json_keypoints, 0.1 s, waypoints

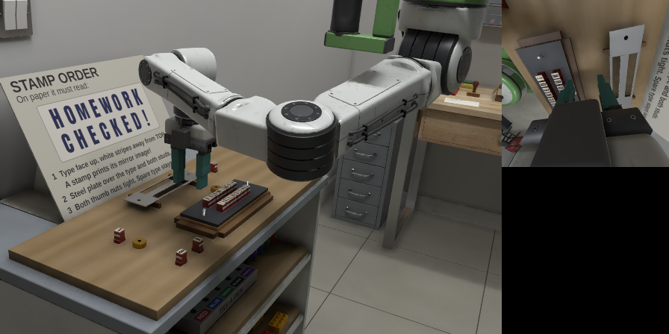R 725 189 82, -1 0 -100, 100 1 -1, 45. Base. Camera 184 1010 487, 41 -84 -35, -88 -47 7
{"arm": {"points": [725.9, 189.7, 201.6, 692.6, 188.9, 81.9, 757.5, 189.3, 81.4]}, "base": [0.0, 0.0, 0.000]}

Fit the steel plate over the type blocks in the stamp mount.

{"arm": {"points": [791.6, 166.2, 199.1, 748.2, 166.0, 78.8, 836.2, 165.8, 79.3]}, "base": [0.1, 0.0, 0.000]}
